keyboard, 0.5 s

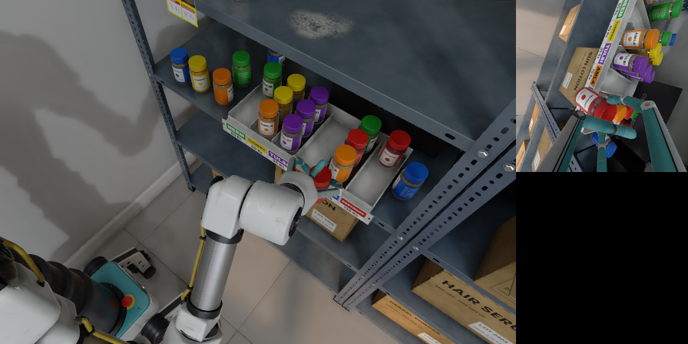R 121 674 395, 34 71 62, 55 -68 48, 65, tips 0 54 154, 16 8 200, -39 22 200. Base. Camera 1573, 0 85 52, 100 0 0

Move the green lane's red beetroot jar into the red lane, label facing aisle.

> d83 r7 s13 k2 q12 j1 x15
